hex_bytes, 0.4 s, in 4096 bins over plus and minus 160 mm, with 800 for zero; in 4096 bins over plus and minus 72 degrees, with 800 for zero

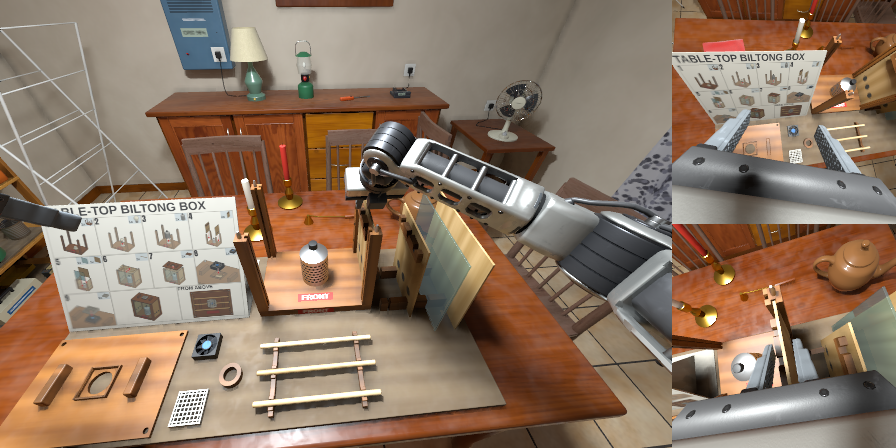R 69 337 466, -4 84 54, 100 0 7, 26. L -383 205 254, 13 82 56, 98 0 -22, 90. Base. Camera 610, 0 65 76, 100 0 0

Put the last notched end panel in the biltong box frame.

91C80B62C8587FF742C3A8008008008008008002F2800800800
